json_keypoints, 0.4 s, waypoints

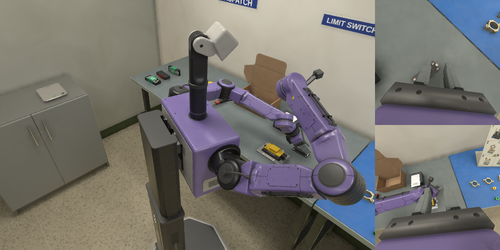R 462 -116 388, 75 17 -64, 23 -97 0, 31. L 613 -62 53, 56 -37 -74, -55 -83 0, 33. Base. Camera -270 -679 942, 30 72 -62, 92 -39 -2
{"right": {"points": [372.5, -136.8, 464.9, 456.4, -91.0, 388.0, 468.1, -141.0, 388.2]}, "left": {"points": [546.3, -18.4, 142.6, 598.9, -84.3, 53.3, 627.9, -40.4, 53.5]}, "base": [0.0, 0.0, 0.000]}

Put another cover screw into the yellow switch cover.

{"right": {"points": [372.6, -136.7, 464.9, 456.4, -90.9, 388.0, 468.2, -140.9, 388.2]}, "left": {"points": [560.6, -28.3, 124.1, 613.3, -94.2, 34.8, 642.3, -50.2, 35.0]}}
